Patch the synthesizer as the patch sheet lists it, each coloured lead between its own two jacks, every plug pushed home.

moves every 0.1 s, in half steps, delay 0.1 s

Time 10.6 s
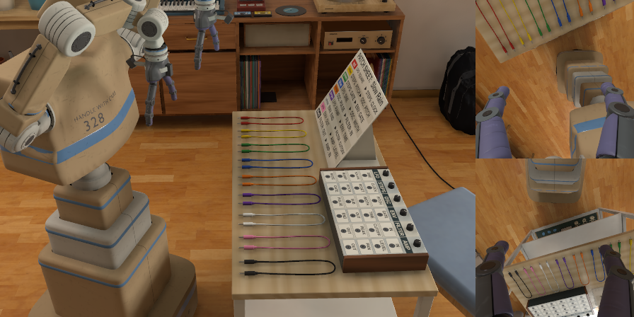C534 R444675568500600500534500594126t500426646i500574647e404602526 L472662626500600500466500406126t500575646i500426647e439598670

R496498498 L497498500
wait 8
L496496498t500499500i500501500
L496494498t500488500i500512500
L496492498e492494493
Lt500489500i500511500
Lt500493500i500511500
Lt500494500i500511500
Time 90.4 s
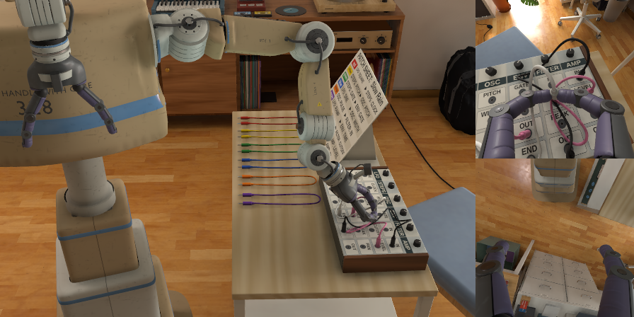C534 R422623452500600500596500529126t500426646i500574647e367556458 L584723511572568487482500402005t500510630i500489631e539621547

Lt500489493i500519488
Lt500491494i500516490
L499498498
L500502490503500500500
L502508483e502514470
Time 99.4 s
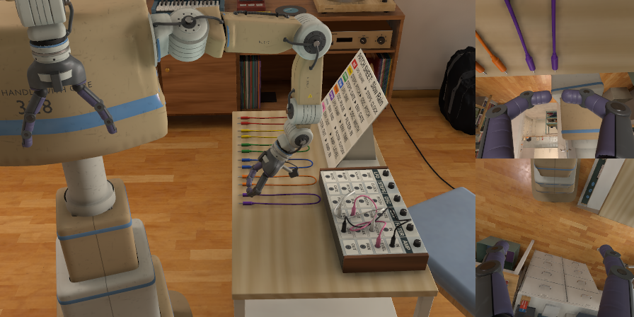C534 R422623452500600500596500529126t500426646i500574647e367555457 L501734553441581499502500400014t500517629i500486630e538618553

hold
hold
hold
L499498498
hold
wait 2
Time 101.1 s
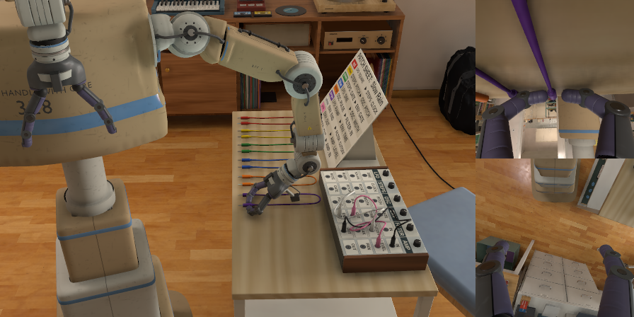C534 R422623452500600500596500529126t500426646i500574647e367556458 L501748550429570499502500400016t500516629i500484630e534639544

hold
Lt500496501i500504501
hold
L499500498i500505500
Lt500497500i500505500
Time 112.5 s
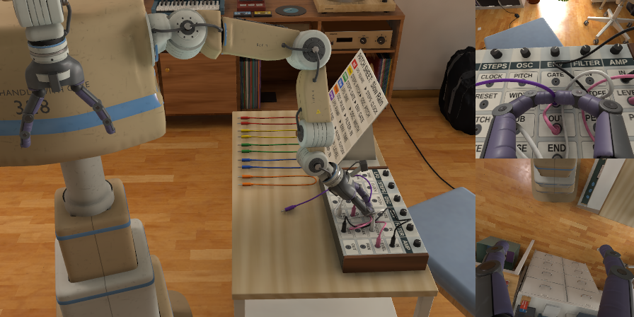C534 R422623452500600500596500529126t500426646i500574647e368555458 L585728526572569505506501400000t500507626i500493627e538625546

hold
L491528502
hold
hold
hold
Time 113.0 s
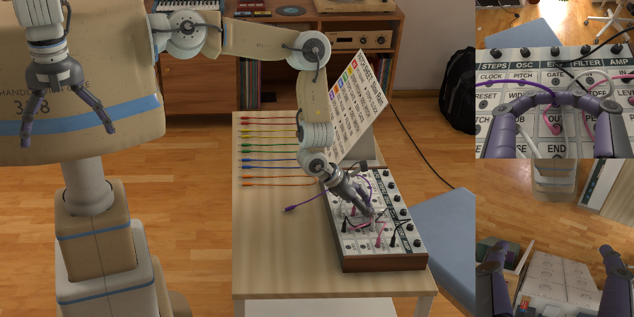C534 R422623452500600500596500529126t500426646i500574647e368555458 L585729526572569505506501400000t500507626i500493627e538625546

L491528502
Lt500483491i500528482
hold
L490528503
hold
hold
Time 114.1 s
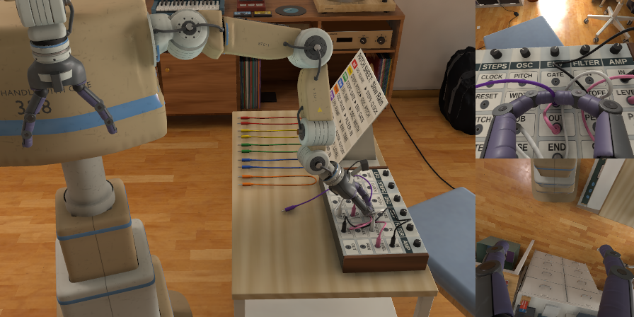C534 R423623452500600500596500529126t500426646i500574647e368555458 L585728526572570505505501400000t500508626i500493629e538624547

L494504502t500510504i500488503
Lt500505501i500494501
Lt500501500i500498500
Lt500498500i500501500
Lt500498500
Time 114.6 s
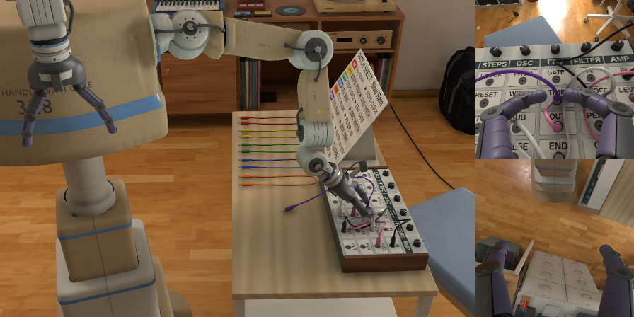C534 R422623452500600500596500529126t500426646i500574647e367555458 L584729526572570505505502400020t500519630i500482631e538624546

L497500500
L496506501
L496510501497502500500
L496508501
L496506501
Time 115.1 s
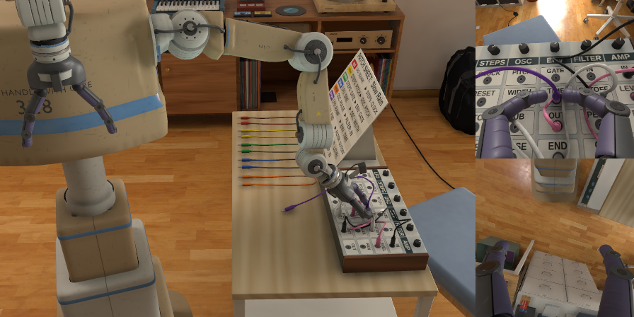C534 R422623452500600500596500529126t500426646i500574647e367555458 L584731526572570503504501400017t500517630i500483631e538626546

hold
hold
Lt500496500i500505500
hold
Lt500496500i500505500
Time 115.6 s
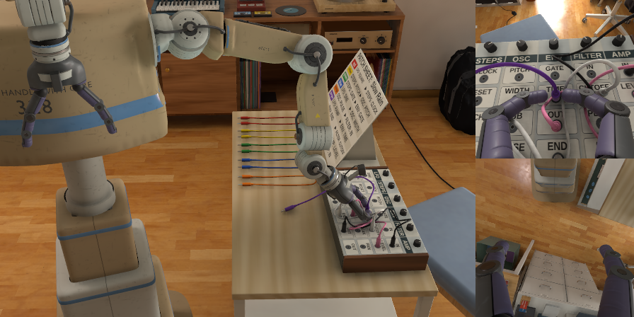C534 R422623452500600500596500529126t500426646i500574647e367555458 L583732526572570503504501400013t500515630i500485631e538626545

Lt500501500i500505500
Li500505500
Lt500498498i500505497
Lt500488493i500516489
Lt500481488i500525480
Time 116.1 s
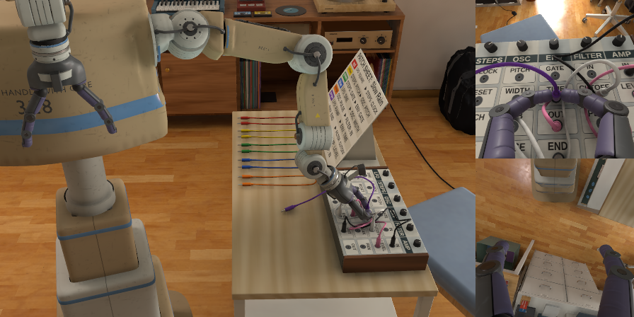C534 R422623452500600500596500529126t500426646i500574647e367555458 L584732526572570503504501400007t500514630i500491631e538626545

Lt500480487i500527478
hold
hold
Lt500481486i500529477
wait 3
L498498501
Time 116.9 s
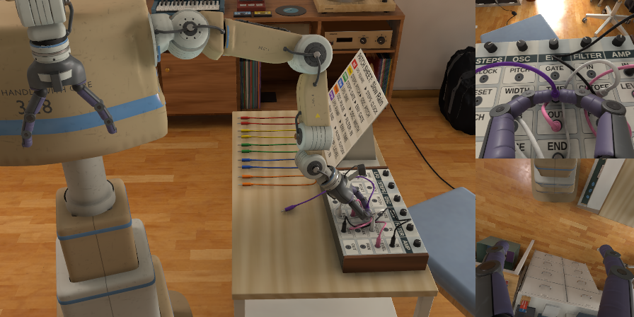C534 R422623452500600500596500529126t500426646i500574647e367555458 L583732526572570503504501400005t500512630i500490631e538626545

L498500501
L497504502
L497506502
L498508501
L498512501
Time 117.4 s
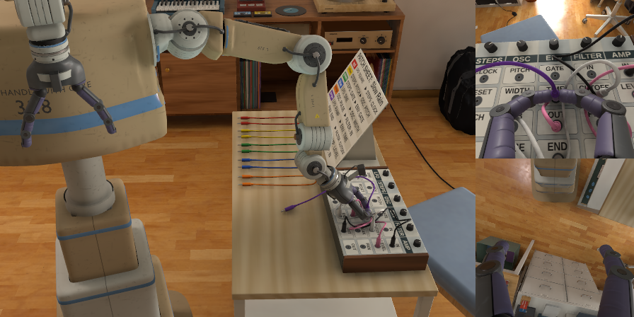C534 R422623452500600500596500529126t500426646i500574647e368555458 L584732526572569503504501400005t500512630i500490631e538627545

L498512501
L497514502
L500514503
L497512502
L497514502
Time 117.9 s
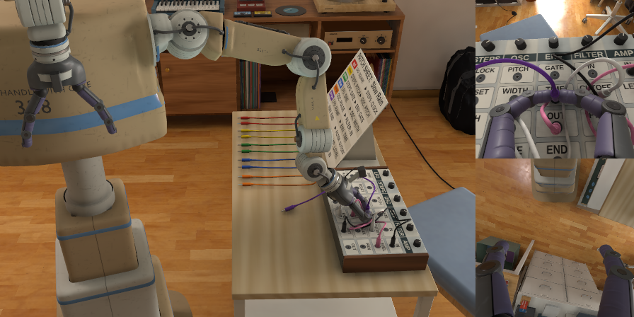C534 R422623452500600500596500529126t500426646i500574647e368555458 L584733526572569503504500400005t500512629i500490630e537628544

L497516502
hold
hold
L495506504t500482488
L495498504t500487492i500522484
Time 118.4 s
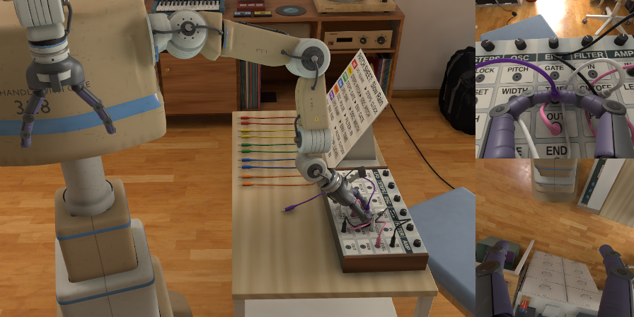C534 R422623452500600500596500529126t500426646i500574647e368555458 L584733526572569503504500400005t500511629i500490630e537628544

L497496502t500497498i500507495
Lt500505501i500495500
L496496501499500498500t500506501i500493500
L497492502t500506502i500492501
L497476502t500503501
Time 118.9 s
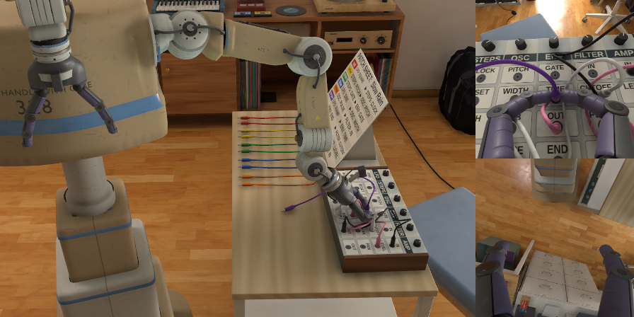C534 R422623452500600500596500529126t500426646i500574647e367555458 L584733526572569503504500400014t500516630i500486630e538627545

L496462501t500493500i500504500
L497464500i500505500
L498474501
L498486501t500496500i500505500
Li500505500
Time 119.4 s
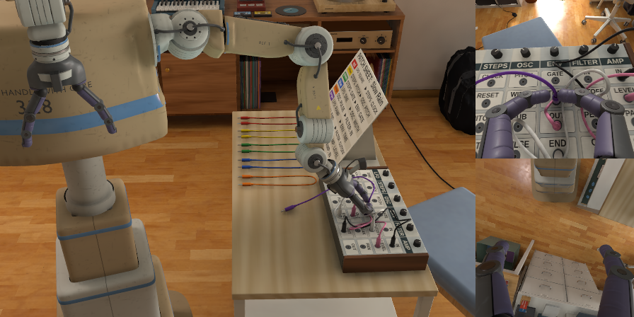C534 R422623452500600500596500529126t500426646i500574647e367555458 L584726526572569503504500400007t500511630i500488631e538622548

Lt500497500i500505500
L498498501t500496500i500505500
L497500502t500496500i500505500
L497502502t500501499i500506499
L497506502t500496497i500506496
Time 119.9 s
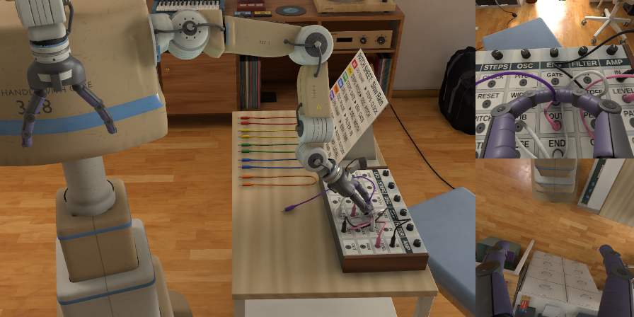C534 R422623452500600500596500529126t500426646i500574647e367555458 L584726526572569503504500400000t500509631i500492632e538622548

L497510502t500488492i500517488
L497512502t500481487i500525479
L496512501t500479485i500528476
L494514502t500481486
L494516502i500528478
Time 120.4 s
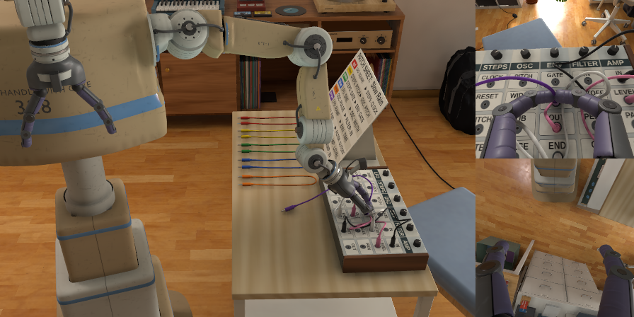C534 R422623452500600500596500529126t500426646i500574647e368555458 L584727526573569503504500400000t500507629i500493630e538623547

hold
L493516503t500482488
L493518503
L493518503
L493518503
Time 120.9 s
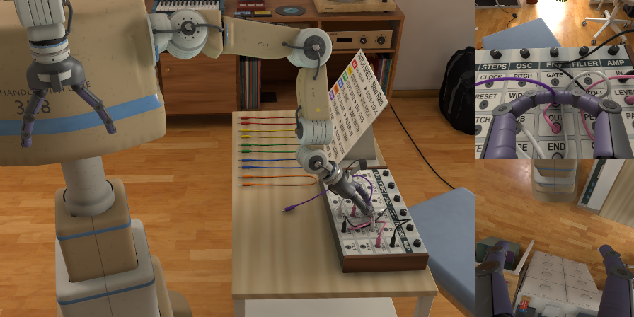C534 R422623452500600500596500529126t500426646i500574647e368555458 L584728526573569503505499400000t500507628i500493628e538624547

hold
L493518503
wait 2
L493520503
hold
L493522503
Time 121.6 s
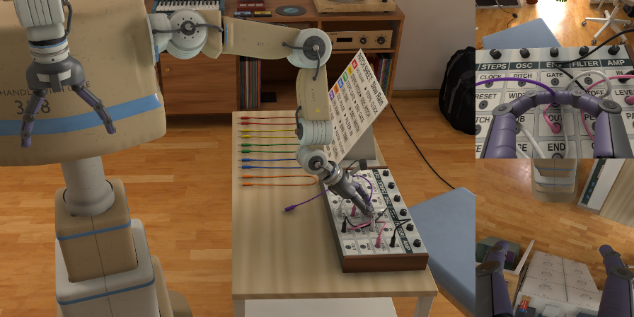C534 R422623452500600500596500529126t500426646i500574647e368555458 L585728526573569503505499400000t500507627i500494628e538624547

L493524503
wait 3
L491526502
hold
L493528503t500483490i500527481
hold
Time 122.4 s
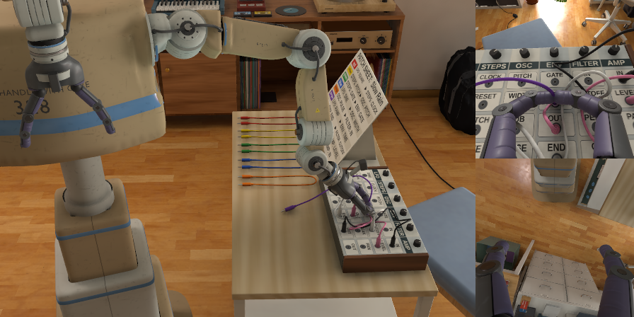C534 R422623452500600500596500529126t500426646i500574647e368555458 L585728526573568503505499400000t500506627i500493627e538624547

hold
hold
hold
L491528502
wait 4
L490530503
hold
hold
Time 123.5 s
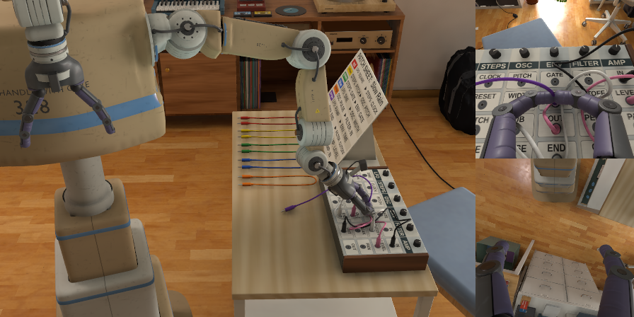C534 R422623452500600500596500529126t500426646i500574647e368555458 L585728526573568503505499400000t500507627i500493627e538625547

hold
L491514502t500484491i500525483
L491500502t500492496i500515492
L493500503t500504501i500498500
L493502503t500510502i500490502
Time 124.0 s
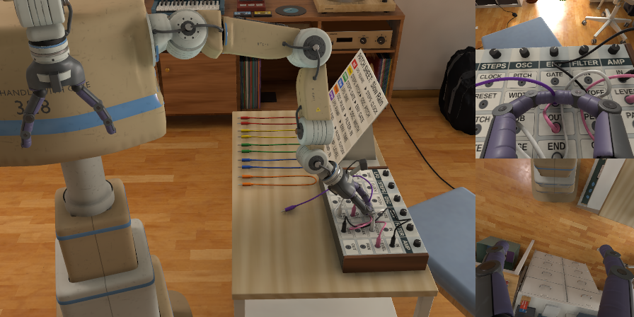C534 R422623452500600500596500529126t500426646i500574647e368555458 L585727526572569503504500400000t500507628i500494628e538623548

Lt500511503i500488503
L494502502t500509503i500488503
Lt500503501i500495501
Li500499500
Lt500498500
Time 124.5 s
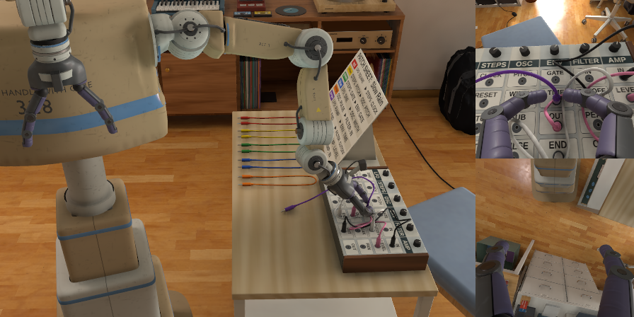C534 R422623452500600500596500529126t500426646i500574647e367555458 L584728526572569503504500400020t500519630i500482631e538623547

hold
L498502501i500501500
L497510500
L496514501
L496514501
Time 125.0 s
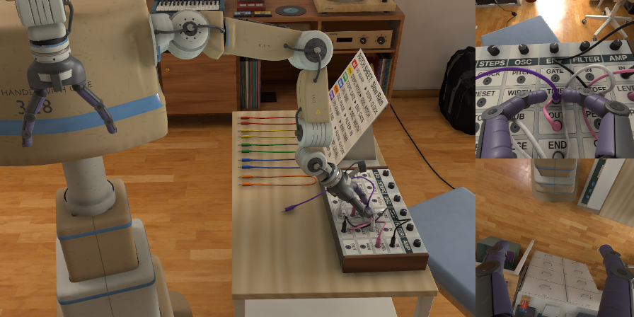C534 R422623452500600500596500529126t500426646i500574647e367555458 L584730526572569503504500400017t500517630i500483631e538625546

L497508500
L498502501
hold
hold
Lt500496500i500505500
hold
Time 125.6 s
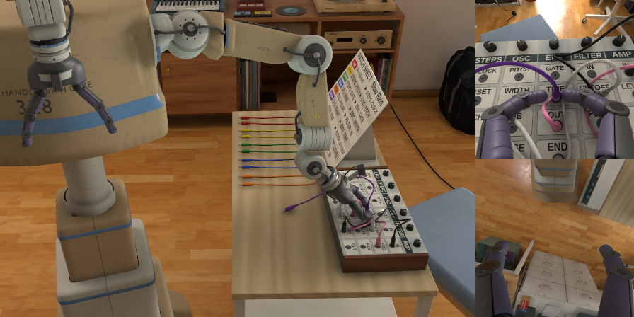C534 R422623452500600500596500529126t500426646i500574647e367555458 L584732526572569503504500400017t500517630i500483631e538627546

Lt500496500i500505500
Lt500501500i500505500
Li500505500
Lt500500499i500501499
Lt500491495i500511493
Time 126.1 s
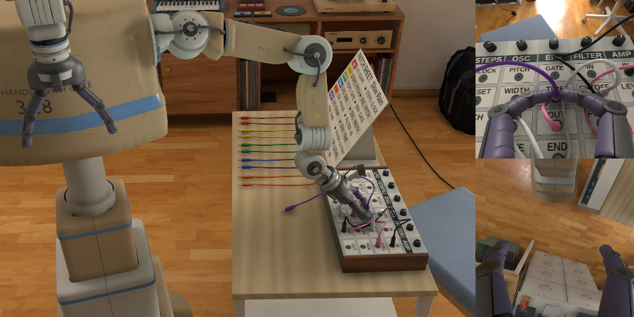C534 R422623452500600500596500529126t500426646i500574647e367555458 L584732526572569503504500400009t500515631i500490631e538627546

Lt500483490i500521484
Lt500480486i500527478
Li500527478
hold
Lt500481487i500528478
Lt500481486
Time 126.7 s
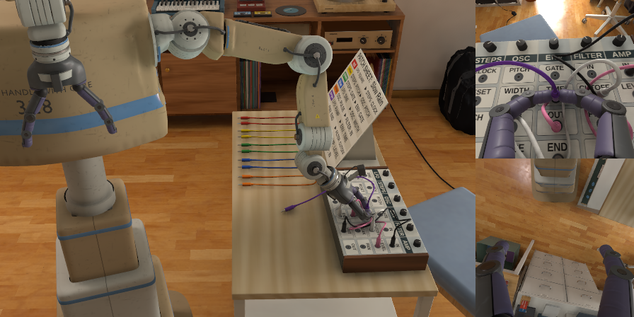C534 R422623452500600500596500529126t500426646i500574647e367555457 L584732526572569503504500400005t500512630i500490630e538627545

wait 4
L497496502
hold
hold
L497484502
L497474502
L494466502t500480485i500529476
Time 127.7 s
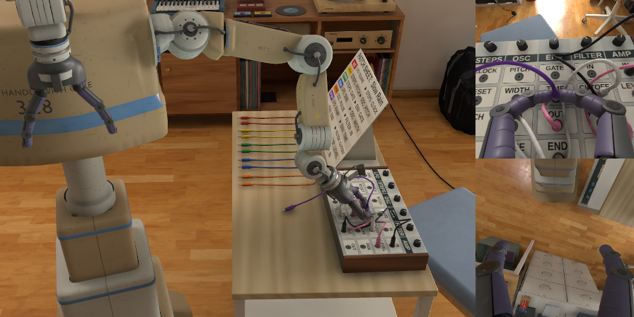C534 R423623452500600500596500529126t500426646i500574647e367555457 L583731526572569503504500400005t500512630i500490631e538625547

L493462501
L492464499
L490468500
L493480501
hold
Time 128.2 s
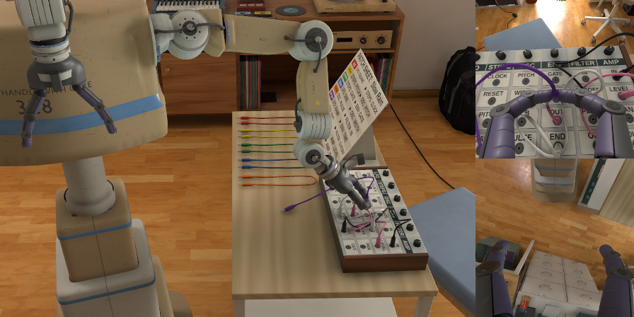C534 R422623452500600500596500529126t500426646i500574647e367555458 L582722526572569503504500400005t500512630i500490631e538619550

L498496501
hold
L497498500
L498506497
L498514494500500503500
L498520497
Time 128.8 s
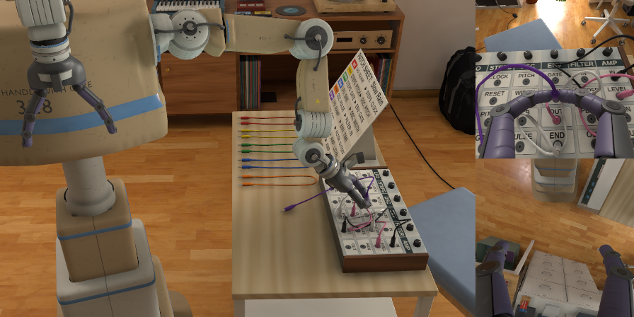C534 R422623452500600500596500529126t500426646i500574647e367555458 L582724525572570503504500400005t500512630i500490631e538620549

L498522501
L504516505
L511506507
L512500508
L515498509
